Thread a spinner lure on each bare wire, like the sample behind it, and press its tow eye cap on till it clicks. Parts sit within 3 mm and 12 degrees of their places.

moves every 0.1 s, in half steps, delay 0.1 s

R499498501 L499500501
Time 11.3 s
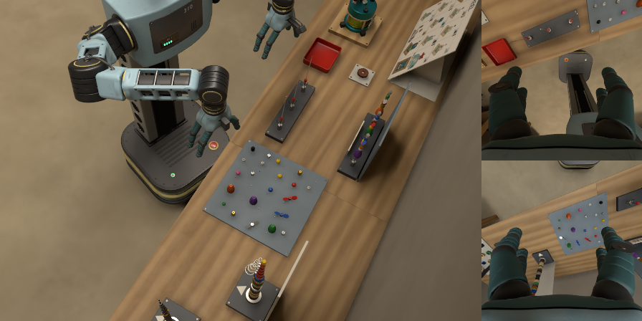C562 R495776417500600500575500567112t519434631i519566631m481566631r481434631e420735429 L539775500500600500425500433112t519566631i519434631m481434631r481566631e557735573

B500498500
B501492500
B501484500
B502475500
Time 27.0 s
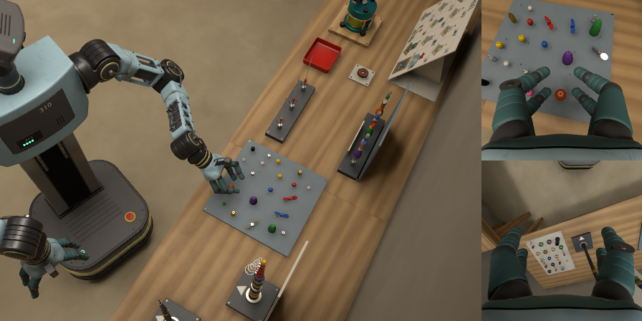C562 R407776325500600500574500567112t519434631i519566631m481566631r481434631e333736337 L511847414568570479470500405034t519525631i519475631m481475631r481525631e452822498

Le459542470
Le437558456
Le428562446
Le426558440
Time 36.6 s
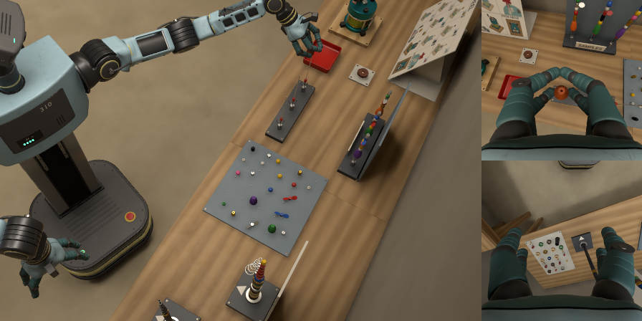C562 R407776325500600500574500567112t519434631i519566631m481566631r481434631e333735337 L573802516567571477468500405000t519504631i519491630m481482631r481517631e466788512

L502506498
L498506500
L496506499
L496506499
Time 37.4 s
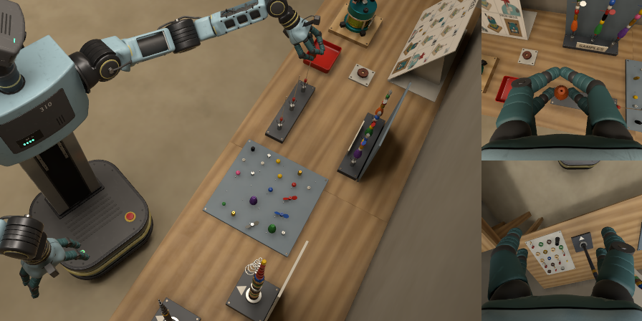C562 R407776325500600500574500567112t519434631i519566631m481566631r481434631e333735337 L575805516567571477468500405000t519504631i519491630m481482631r481517631e466787512

hold
L496498499
hold
hold
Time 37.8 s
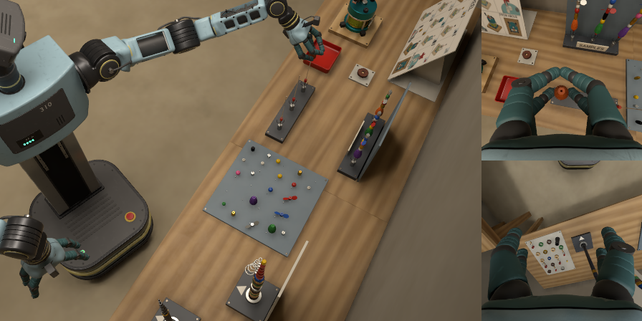C562 R407776325500600500574500567112t519434631i519566631m481566631r481434631e333735337 L575805516567571477468500405000t519504631i519491630m481482631r481517631e466788512

Li500504499
hold
L494496499
hold
hold
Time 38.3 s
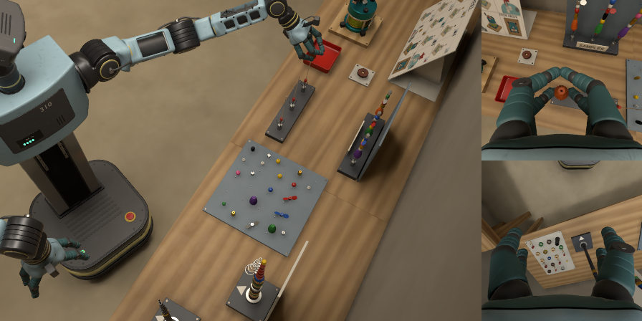C562 R407776325500600500574500567112t519434631i519566631m481566631r481434631e333735337 L575805516567571477468500405000t519504631i519491630m481482631r481517631e466788512

L494498499
hold
hold
hold
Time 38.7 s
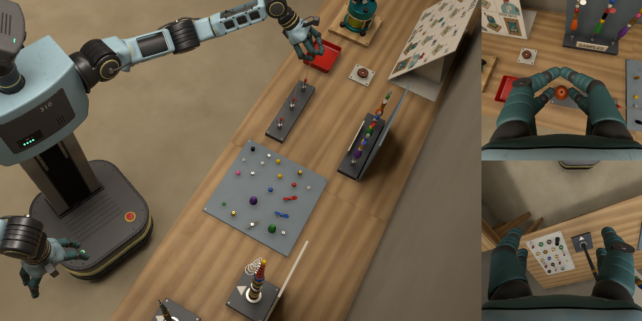C562 R407776325500600500574500567112t519434631i519566631m481566631r481434631e333735337 L575805516567571477468500405000t519504631i519491630m481482631r481517631e466788512

L496506499
L496518499
L496536499
L496550501m500505499
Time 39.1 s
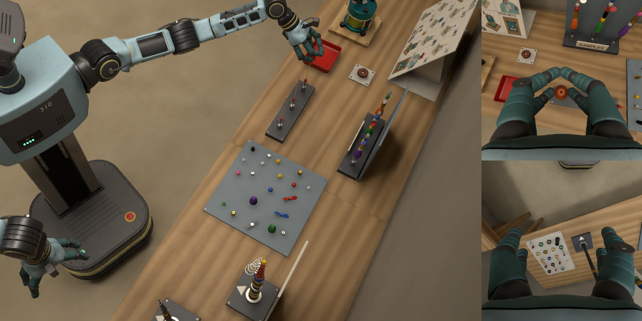C562 R407776325500600500574500567112t519434631i519566631m481566631r481434631e333735337 L575807516567571477468500405000t519504631i519491630m481482631r481516631e466789512

L496568501
L496582501
L496590499
L496588499
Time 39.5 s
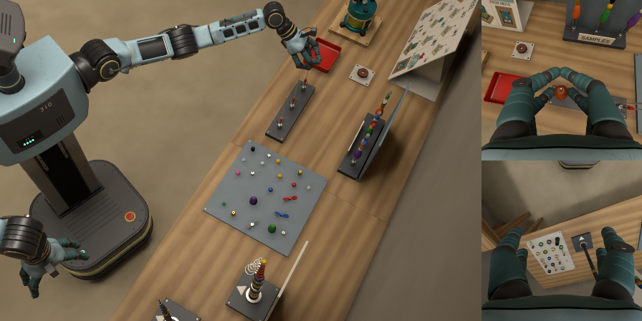C562 R407776325500600500574500567112t519434631i519566631m481566631r481434631e333735337 L575819516567571477468500405000t519504631i519491630m481482631r481516631e465794511

L496578499
L496564499
L496546499i500503499
L496530501
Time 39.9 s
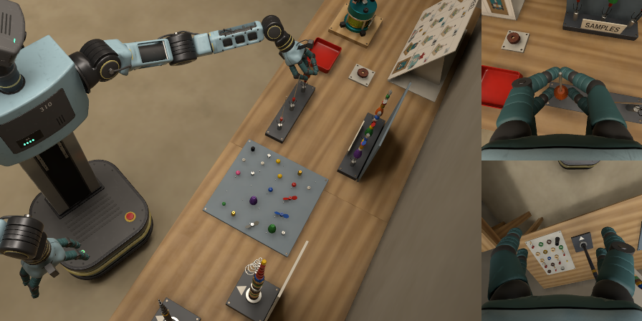C562 R407776325500600500574500567112t519434631i519566631m481566631r481434631e333735337 L575832516567571477468500405000t519504631i519491630m481482631r481516631e464799509

L496516501
hold
hold
hold
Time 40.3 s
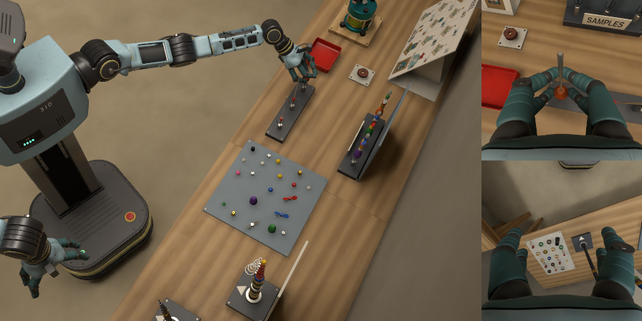C562 R407776325500600500574500567112t519434631i519566631m481566631r481434631e333735337 L575836516567571477468500405000t519504631i519491631m481482631r481517631e464800508

Lt500499499
Lt500503500i500499499m500503499r500497499
Lt500511501i500493501m500500499r500501500
Lt500516501i500488501m500498500r500503500
Lr500503500
hold
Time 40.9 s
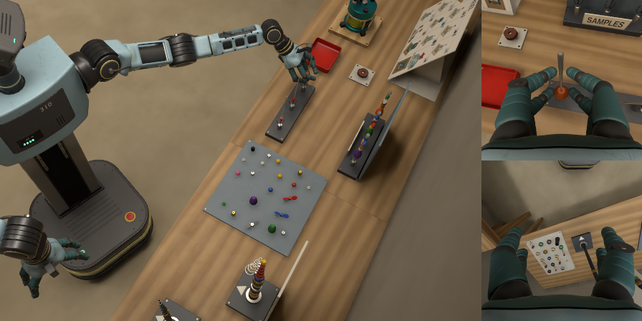C562 R407776325500600500574500567112t519434631i519566631m481566631r481434631e333735337 L575836516567571477468500405017t519517631i519483631m481481631r481519631e464800508

hold
hold
L496496499
L496484499t500499500i500501500
L496470499
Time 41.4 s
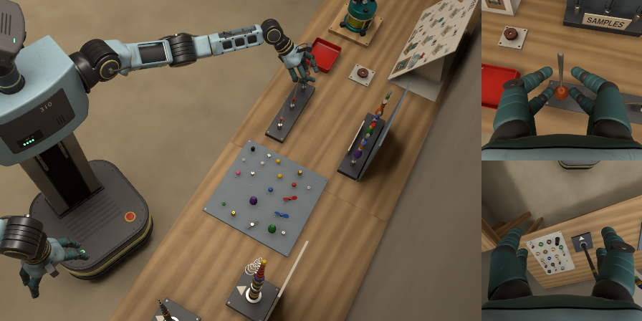C562 R407776325500600500574500567112t519434631i519566631m481566631r481434631e333735337 L575835516567571477468500405026t519521632i519479631m481480631r481520631e464800508

L496444499
L496422499
L496396499
L496378499e511448518
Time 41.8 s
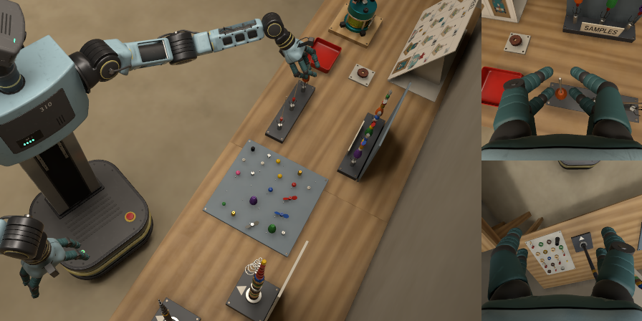C562 R407776325500600500574500567112t519434631i519566631m481566631r481434631e333735337 L575824516567571478468500405024t519520631i519480631m481480631r481520631e464797510

L495370493
L493374480
L492404446498504500500
L490438409500508500500
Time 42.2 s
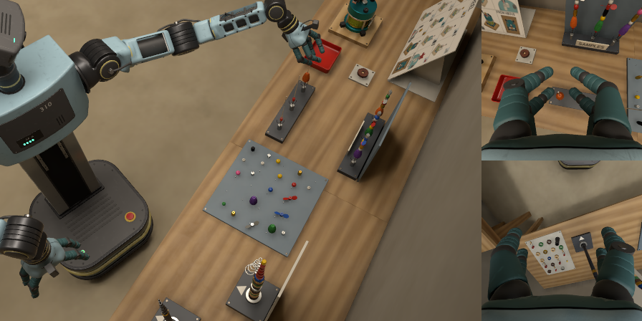C562 R407776325500600500574500567112t519434631i519566631m481566631r481434631e333735337 L574804513567571477468500405024t519520631i519480631m481480631r481520631e466789512

L487472382500512500500
L487490370500514500500
L486502367498516500500
L486510367498518500500
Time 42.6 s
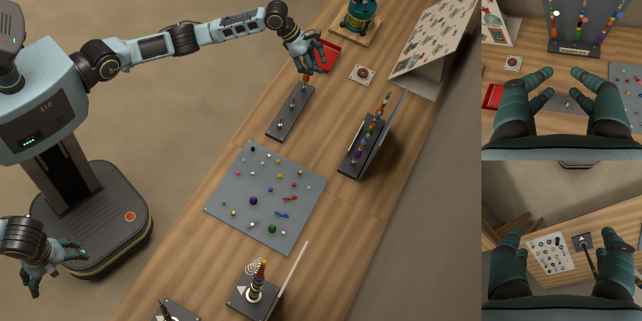C562 R407776325500600500574500567112t519434631i519566631m481566631r481434631e333735337 L573800495565571474462501407024t519520631i519480631m481480631r481520631e466790511

L486518367498518500500
L486524367498518500500e510510479
L485532369498518500500e510510477
L487540374498518500500e512516470
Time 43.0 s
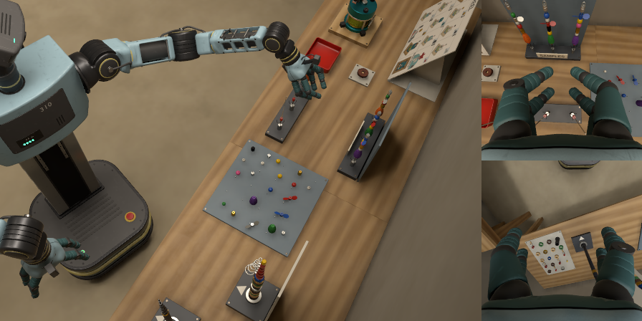C562 R407776325500600500574500567112t519434631i519566631m481566631r481434631e333735337 L571803473563571468454501411024t519520631i519480631m481480631r481520631e467793508

L486550377498518500500e513524460
L487558380498518500500e513530453
L489568384498518500500
L489580392498518500500
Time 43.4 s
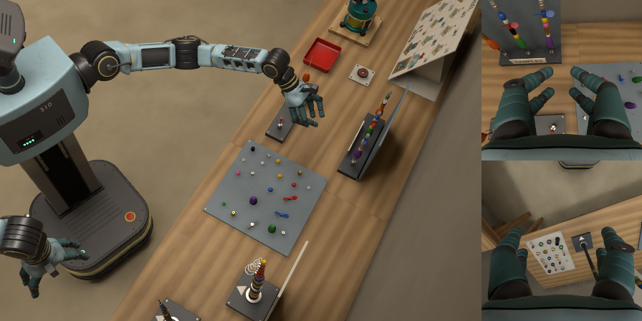C562 R407776325500600500574500567112t519434631i519566631m481566631r481434631e333735337 L569812452559571462446500416024t519520631i519480631m481480631r481520631e469796502

L489592404498518500500
L489602417498518500500
L490612433498516500500
L491616448500516500500
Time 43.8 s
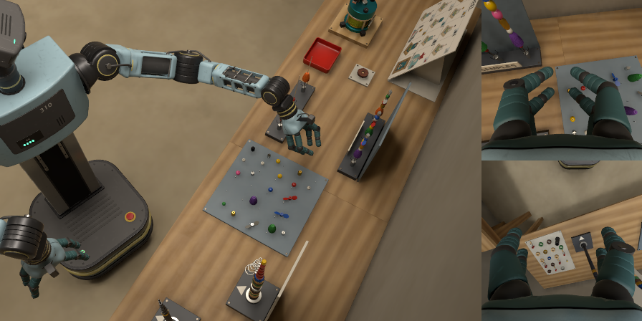C562 R407776325500600500574500567112t519434631i519566631m481566631r481434631e333736337 L568828436555571456437500422024t519520631i519480631m481480631r481520631e470802494

L494608466
L495590481500506498500
L495562493
L494540497
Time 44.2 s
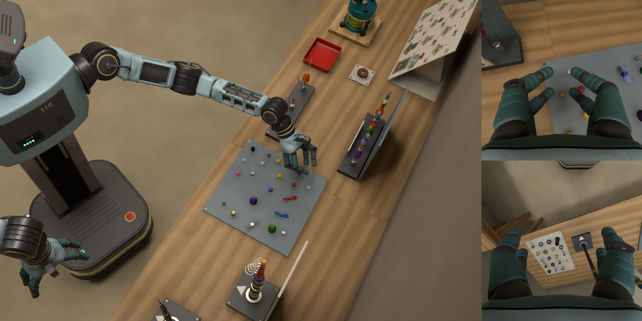C562 R408776325500600500574500567112t519434631i519566631m481566631r481434631e333736337 L568845430552571453433500426024t519520631i519480631m481480631r481520631e469808487

hold
hold
hold
L498498502
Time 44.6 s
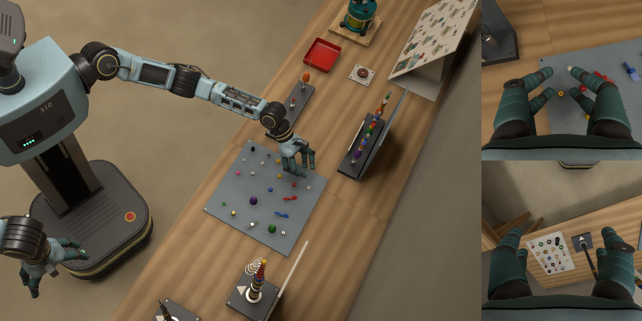C562 R407776325500600500574500567112t519434631i519566631m481566631r481434631e333736337 L568849430552571453433500426024t519520631i519480631m481480631r481520631e468810486

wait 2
L496500501
L496504501
L495512503
L495518503
L496522501
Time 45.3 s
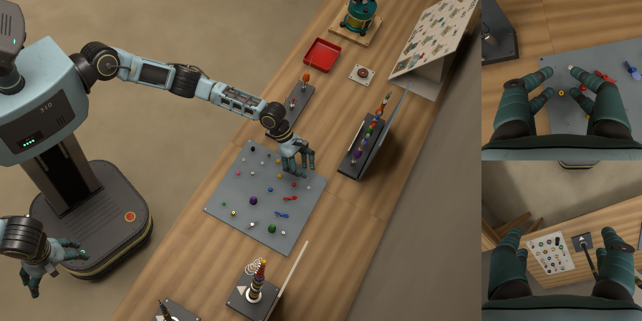C562 R407776325500600500574500567112t519434631i519566631m481566631r481434631e333736337 L567850430552571453433500426024t519520631i519480631m481480631r481520631e468810486

L496522499
L498518500
L498512500
L498506502
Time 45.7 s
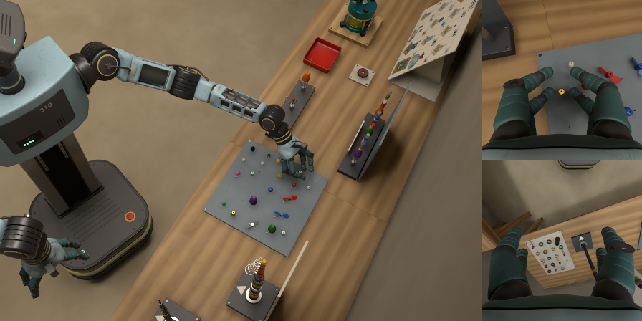C562 R407776325500600500574500567112t519434631i519566631m481566631r481434631e333736337 L567854430552571453433500426024t519520631i519480631m481480631r481520631e467811485

hold
hold
hold
Lt500494500i500506500m500505500r500495500
hold
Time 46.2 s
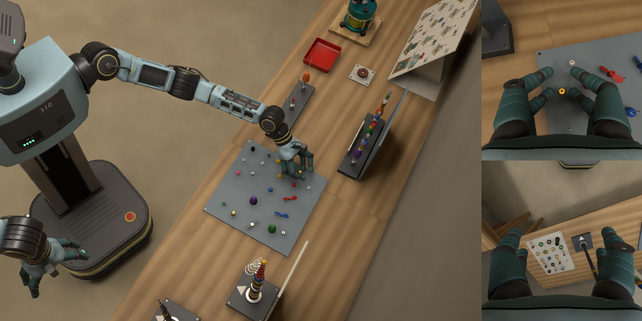C562 R407776325500600500574500567112t519434631i519566631m481566631r481434631e333736337 L567855430552571453433500426024t519520631i519480631m481480631r481520631e467811485

Lt500494500i500506500m500505500r500495500
Lt500494500i500506500m500505500r500495500
Lt500494500i500506500m500505500r500495500
Lt500494500i500506500m500505500r500495500
